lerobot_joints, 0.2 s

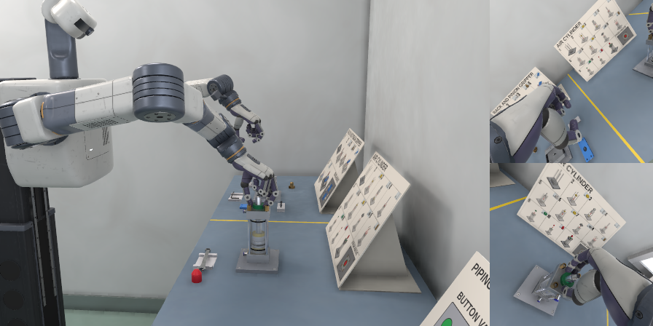R joints 103 17 -112 102 59 -69 96, 562 3 172, 0 -1 -100, 100 0 0, 25, tips 16 24 124, 24 65 126, 6 65 125, -10 43 56, -22 42 51. L joints 120 83 -112 117 81 -61 26, 501 370 271, 0 -1 -100, -98 17 0, 14, tips 18 -26 107, 18 -68 108, 6 -43 74, -10 -41 66, -21 -39 60. Torso joints 710. Base. Camera 644 -1139 517, -10 97 -20, 99 10 -1
{"right_j1.pos": 102.7, "right_j2.pos": 16.7, "right_j3.pos": -112.4, "right_j4.pos": 102.3, "right_j5.pos": 58.8, "right_j6.pos": -69.0, "right_j7.pos": 96.1, "right_grip.pos": 26, "right_thumb_x.pos": 15.7, "right_thumb_y.pos": 24.3, "right_thumb_z.pos": 124.3, "right_index_x.pos": 24.0, "right_index_y.pos": 64.8, "right_index_z.pos": 125.7, "right_middle_x.pos": 6.2, "right_middle_y.pos": 64.5, "right_middle_z.pos": 125.3, "right_ring_x.pos": -9.8, "right_ring_y.pos": 42.8, "right_ring_z.pos": 55.9, "right_little_x.pos": -22.2, "right_little_y.pos": 42.2, "right_little_z.pos": 51.0, "left_j1.pos": 120.5, "left_j2.pos": 83.5, "left_j3.pos": -112.5, "left_j4.pos": 116.7, "left_j5.pos": 81.3, "left_j6.pos": -61.5, "left_j7.pos": 26.2, "left_grip.pos": 15, "left_thumb_x.pos": 17.6, "left_thumb_y.pos": -26.4, "left_thumb_z.pos": 106.6, "left_index_x.pos": 17.6, "left_index_y.pos": -67.6, "left_index_z.pos": 107.9, "left_middle_x.pos": 6.0, "left_middle_y.pos": -43.5, "left_middle_z.pos": 74.2, "left_ring_x.pos": -9.7, "left_ring_y.pos": -40.6, "left_ring_z.pos": 65.9, "left_little_x.pos": -21.4, "left_little_y.pos": -39.2, "left_little_z.pos": 59.7, "t1.pos": 710.5, "forward.pos": 0.0, "left.pos": 0.0, "turn_left.pos": 0.0}

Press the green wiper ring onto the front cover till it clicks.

{"right_j1.pos": 102.7, "right_j2.pos": 16.7, "right_j3.pos": -112.5, "right_j4.pos": 102.3, "right_j5.pos": 58.8, "right_j6.pos": -69.0, "right_j7.pos": 96.1, "right_grip.pos": 29, "right_thumb_x.pos": 15.7, "right_thumb_y.pos": 22.3, "right_thumb_z.pos": 124.3, "right_index_x.pos": 24.0, "right_index_y.pos": 66.8, "right_index_z.pos": 125.7, "right_middle_x.pos": 6.3, "right_middle_y.pos": 66.5, "right_middle_z.pos": 125.3, "right_ring_x.pos": -10.0, "right_ring_y.pos": 42.2, "right_ring_z.pos": 55.8, "right_little_x.pos": -21.8, "right_little_y.pos": 42.2, "right_little_z.pos": 50.9, "left_j1.pos": 120.5, "left_j2.pos": 83.5, "left_j3.pos": -112.5, "left_j4.pos": 116.7, "left_j5.pos": 81.3, "left_j6.pos": -61.5, "left_j7.pos": 26.2, "left_grip.pos": 15, "left_thumb_x.pos": 17.6, "left_thumb_y.pos": -26.4, "left_thumb_z.pos": 106.5, "left_index_x.pos": 17.8, "left_index_y.pos": -67.9, "left_index_z.pos": 107.9, "left_middle_x.pos": 6.0, "left_middle_y.pos": -43.5, "left_middle_z.pos": 74.3, "left_ring_x.pos": -9.8, "left_ring_y.pos": -40.5, "left_ring_z.pos": 65.9, "left_little_x.pos": -20.6, "left_little_y.pos": -39.3, "left_little_z.pos": 59.1, "t1.pos": 710.4, "forward.pos": 0.0, "left.pos": 0.0, "turn_left.pos": 0.0}
